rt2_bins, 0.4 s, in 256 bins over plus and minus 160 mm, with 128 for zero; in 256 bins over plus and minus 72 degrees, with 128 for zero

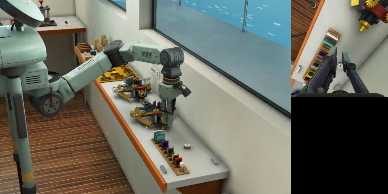R 638 -308 105, 0 0 -100, 90 44 0, 12. Base. Camera -29 -1547 776, 38 84 -38, 91 -41 1

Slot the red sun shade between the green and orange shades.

0 102 43 111 128 128 188 229 128 128 128
